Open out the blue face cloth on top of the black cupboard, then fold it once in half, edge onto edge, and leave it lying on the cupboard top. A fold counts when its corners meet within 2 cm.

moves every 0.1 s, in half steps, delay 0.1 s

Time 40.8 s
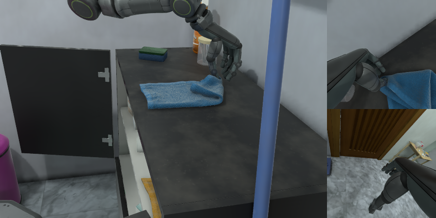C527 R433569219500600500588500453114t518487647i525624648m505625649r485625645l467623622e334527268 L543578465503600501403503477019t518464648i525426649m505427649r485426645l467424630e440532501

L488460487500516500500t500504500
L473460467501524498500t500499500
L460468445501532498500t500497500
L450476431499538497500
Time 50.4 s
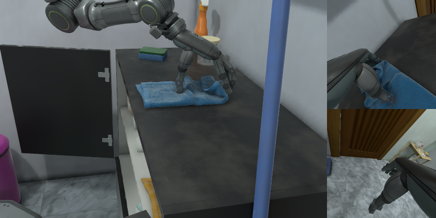C527 R433569219500600500588500453114t518487647i525624648m505625649r485625645l467623622e335527268 L527580444513599498402513517114t518509647i525377649m505375649r486374644l467381625e424542497

Lt500498501
L504500499
Lt500498500
L504498501
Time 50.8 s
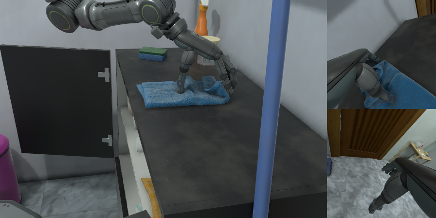C527 R433569219500600500588500453114t518487647i525624648m505625649r485625645l467623622e335527268 L528580444513599498402513517114t518510647i525377649m505375649r486374644l467381625e424542497

L504500501
L504500499
hold
L503498499
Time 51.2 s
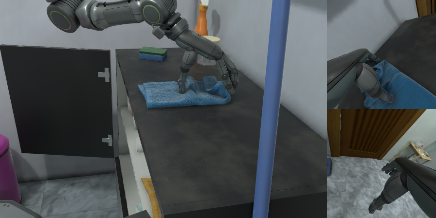C527 R433569219500600500588500453114t518487647i525624648m505625649r485625645l467623622e335527268 L529580443513599498402513517114t518509646i525377649m505375649r486374644l467381625e425541497

L504498501t501499501
L504500501
L504500501
L504500499
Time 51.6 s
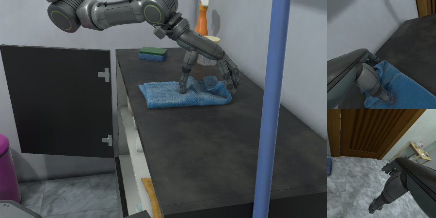C527 R433569219500600500588500453114t518487647i525624648m505625649r485625645l467623622e335527268 L530580443513599498402513517114t519511647i525377649m505375649r486374644l467381625e426541497

hold
L504498501
L502498501t500498500
L504500501
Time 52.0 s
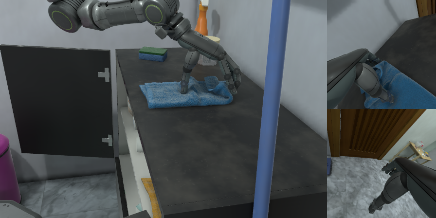C527 R433569219500600500588500453114t518487647i525624648m505625649r485625645l467623622e335527268 L530580443513599498402513517114t519510647i525377649m505375649r486374644l467381625e426541496

hold
L504500501
hold
L502498501
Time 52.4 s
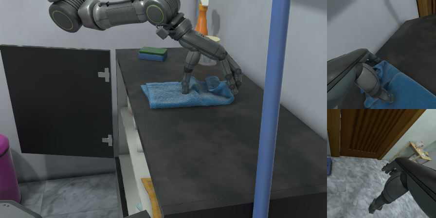C527 R433569219500600500588500453114t518487647i525624648m505625649r485625645l467623622e335527268 L531580443513599498402513517114t519509647i525377649m505375649r486374644l467381625e427541496

hold
Lt499499500
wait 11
Lt501500500
hold
hold
Lt500499501
hold
hold
